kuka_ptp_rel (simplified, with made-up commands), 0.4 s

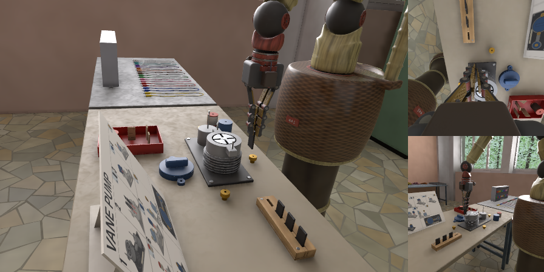R joints -14 14 39 94 1 32 -59, 542 135 201, 1 1 -100, 95 -30 1, 4. Torso joints 357. Base. Camera 1084 655 515, -53 -73 -43, -83 56 7

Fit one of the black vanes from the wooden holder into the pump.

PTP_REL {A1 8.49, A2 -1.17, A3 1.28, A4 2.15, A5 0.10, A6 -2.21, A7 -8.58}
GRIP(0.0)
